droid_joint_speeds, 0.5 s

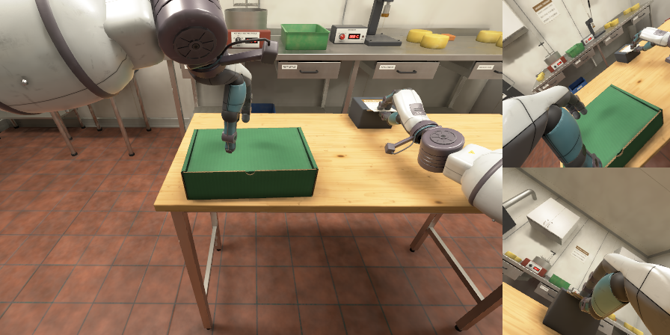R joints 91 58 -60 87 -37 -26 108, 1002 -429 83, 87 0 -49, 49 -1 87, 0, tips 21 48 153, 30 66 155, 6 67 154. L joints 132 40 -81 118 63 -83 68, 725 31 166, 6 -1 -100, -98 17 -6, 93, tips 21 -1 153, 30 -115 155, 6 -115 154. Torso joints 290. Base. Head 0 37. Camera 261 0 413, 80 0 -60, 0 -100 0

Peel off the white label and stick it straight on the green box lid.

[0.01, 0.00, 0.00, 0.00, 0.02, 0.00, -0.01, 1.00, 0.000, 0.000, 0.000, 0.000, 0.000, 0.000, 0.000, 0.000, 0.000, 0.00, 0.00, 0.00, 0.00, 0.00, 0.00, 0.00, 0.22, 0.000, 0.000, 0.000, 0.000, 0.000, 0.000, 0.000, 0.000, 0.000, 0.000, 0.000, 0.000, 0.000, 0.00, 0.00]
